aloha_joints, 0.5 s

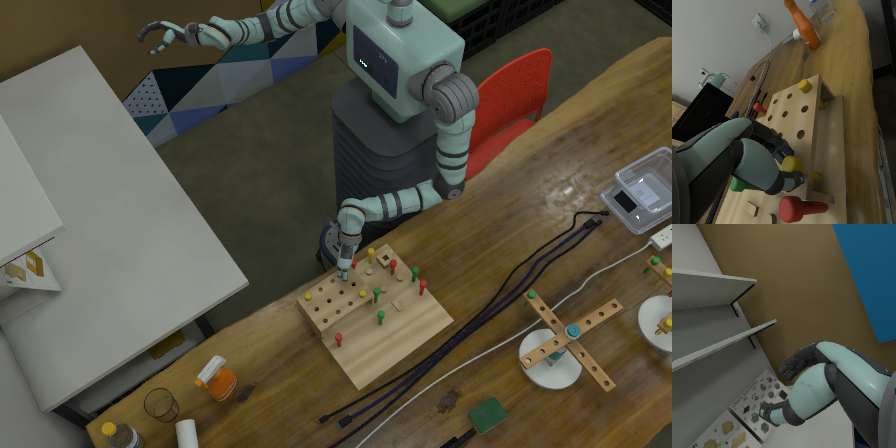R joints 24 44 0 120 134 99 -88, 526 -429 579, 97 -4 -23, -1 -99 15, 42, tips 13 12 104, 18 67 105, 3 67 105. L joints -1 13 -21 97 5 -91 97, 376 256 99, -1 0 -100, -72 -69 0, 20, tips 13 -22 105, 18 -55 105, 4 -54 105. Torso joints 427. Base. Camera 849 931 1809, -28 -41 -87, -80 60 -3
[-0.023, 0.235, -0.374, 1.687, 0.080, -1.583, 1.691, 0.25, 0.013, -0.022, 0.105, 0.018, -0.055, 0.105, 0.004, -0.054, 0.105, 0.416, 0.767, -0.003, 2.099, 2.346, 1.721, -1.531, 0.52, 0.013, 0.012, 0.104, 0.018, 0.067, 0.105, 0.003, 0.067, 0.105, 0.427, 0.000, 0.000, 0.000]

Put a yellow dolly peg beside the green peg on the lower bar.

[-0.023, 0.235, -0.374, 1.687, 0.080, -1.583, 1.691, 0.00, 0.013, -0.030, 0.103, 0.017, -0.047, 0.104, 0.004, -0.052, 0.104, 0.416, 0.767, -0.003, 2.099, 2.346, 1.721, -1.531, 0.53, 0.013, 0.012, 0.104, 0.017, 0.066, 0.105, 0.003, 0.067, 0.105, 0.427, 0.000, 0.000, 0.000]
